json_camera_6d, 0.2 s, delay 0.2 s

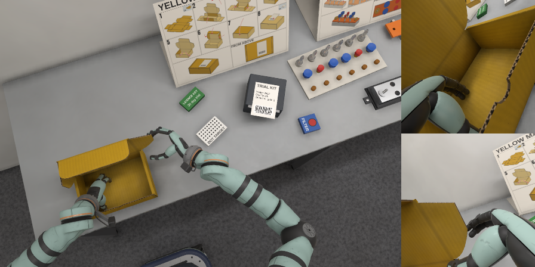R -142 36 995, -93 21 30, -13 -95 28, 53, tips 13 6 104, 18 73 105, 4 70 106. L -293 189 1054, 4 35 94, -1 94 -35, 72, tips 12 3 105, 18 -82 105, 4 -81 105. Base. Camera 1932, 0 -28 -96
{"right": {"position": [-0.142, 0.036, 0.995], "rotation": [-0.348, -0.217, -0.912, -0.127, -0.953, 0.275], "gripper": 0.053, "thumb": [0.013, 0.006, 0.104], "index": [0.018, 0.073, 0.105], "middle": [0.004, 0.070, 0.106]}, "left": {"position": [-0.293, 0.189, 1.054], "rotation": [0.999, -0.001, -0.038, -0.012, 0.938, -0.345], "gripper": 0.072, "thumb": [0.012, 0.003, 0.105], "index": [0.018, -0.082, 0.105], "middle": [0.004, -0.081, 0.105]}, "base": [0.000, 0.000, 0.000]}

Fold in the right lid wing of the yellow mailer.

{"right": {"position": [-0.150, 0.077, 0.987], "rotation": [-0.351, -0.243, -0.904, -0.051, -0.959, 0.278], "gripper": 0.049, "thumb": [0.013, 0.008, 0.105], "index": [0.018, 0.072, 0.106], "middle": [0.004, 0.070, 0.105]}, "left": {"position": [-0.293, 0.195, 1.067], "rotation": [0.999, -0.007, -0.050, -0.013, 0.918, -0.396], "gripper": 0.075, "thumb": [0.012, 0.003, 0.105], "index": [0.018, -0.083, 0.105], "middle": [0.004, -0.088, 0.108]}, "base": [0.000, 0.000, 0.000]}
